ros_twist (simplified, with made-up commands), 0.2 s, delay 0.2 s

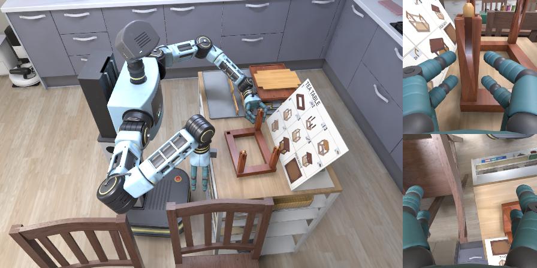R 326 -346 237, 0 0 -100, 0 100 0, 112, tips 19 -66 131, 19 66 131, -19 66 131, -19 -66 131. L 577 71 93, 25 -96 -13, -97 -25 -2, 33, tips 19 25 131, 19 -25 131, -19 -25 131, -19 24 131. Base. Camera 369 -906 1076, -5 66 -75, 100 7 0

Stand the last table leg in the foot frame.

right_twist: {linear: {x: 0.000, y: 0.000, z: 0.000}, angular: {x: 0.00, y: 0.00, z: 0.00}}
right_gripper: {position: 0.112}
right_thumb: {thumb_x: 0.000, thumb_y: 0.000, thumb_z: 0.000}
right_index: {index_x: 0.000, index_y: 0.000, index_z: 0.000}
right_middle: {middle_x: 0.000, middle_y: 0.000, middle_z: 0.000}
right_ring: {ring_x: 0.000, ring_y: 0.000, ring_z: 0.000}
left_twist: {linear: {x: -0.007, y: 0.051, z: 0.048}, angular: {x: 0.01, y: -0.09, z: 0.07}}
left_gripper: {position: 0.033}
left_thumb: {thumb_x: 0.000, thumb_y: 0.000, thumb_z: 0.000}
left_index: {index_x: 0.000, index_y: 0.000, index_z: 0.000}
left_middle: {middle_x: 0.000, middle_y: 0.000, middle_z: 0.000}
left_ring: {ring_x: 0.000, ring_y: 0.000, ring_z: 0.000}
cmd_vel: {linear: {x: 0.000, y: 0.000}, angular: {z: 0.00}}
